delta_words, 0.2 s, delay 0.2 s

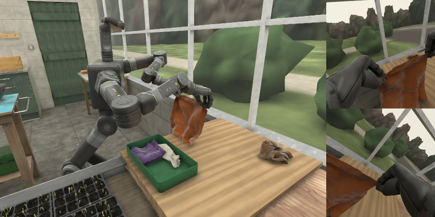R 203 353 942, 29 95 14, 86 -33 39, 0, tips 15 39 125, 22 51 126, 4 48 126, -12 47 122, -28 49 109. L 80 352 1143, 47 81 -34, -86 34 -38, 0, tips 14 -36 125, 22 -49 125, 4 -49 125, -13 -47 121, -28 -49 110. Base. Camera 1379, -1 36 93, 100 4 0

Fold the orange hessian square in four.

R right 38 down 29 away 22 tipnear 1 tipleft 2t502514496i499492497m500496498r500500500l500500500 L right 38 down 27 away 24 tipleft 2t502486495i499508497m500502499r500500500l500500500 B500500500
